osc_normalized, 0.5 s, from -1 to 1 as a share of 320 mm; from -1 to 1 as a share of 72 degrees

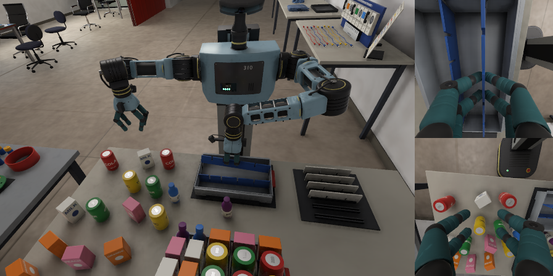R 328 -397 232, 0 0 -100, 0 100 0, 45, tips 19 -30 131, 19 31 131, -19 31 131, -19 -31 131. L 361 -22 73, 1 -1 -100, -100 10 -1, 0, tips 18 6 128, 19 -7 129, -19 -7 130, -19 6 129. Base. Camera 937 -33 703, -75 -11 -66, -9 99 -6

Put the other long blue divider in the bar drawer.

[-0.002, -0.002, 0.000, 0.000, 0.000, 0.000, 0.20, 0.000, 0.000, 0.000, 0.000, 0.000, 0.000, 0.000, 0.000, 0.000, 0.000, 0.000, 0.000, -0.001, -0.001, -0.016, 0.000, 0.000, 0.000, 1.00, 0.000, 0.000, 0.000, 0.000, 0.000, 0.000, 0.000, 0.000, 0.000, 0.000, 0.005, 0.005, 0.000, 0.000, 0.000]
